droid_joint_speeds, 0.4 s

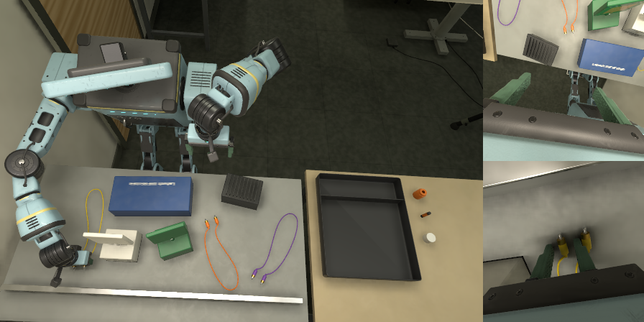R joints 113 15 -113 50 -75 71 -150, 649 -176 15, 0 1 -100, 6 -100 -1, 36. L joints 21 135 35 108 142 -96 37, 351 306 433, 0 0 -100, 0 -100 0, 110. Torso joints 424. Base. Camera 765 378 1234, -44 3 -90, -4 100 5

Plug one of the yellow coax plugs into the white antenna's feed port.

[-0.02, -0.01, 0.01, -0.03, 0.00, 0.00, -0.01, 0.68, -0.01, 0.01, 0.00, -0.01, 0.00, 0.00, 0.00, 0.00, 0.000, 0.000, 0.000, 0.000]
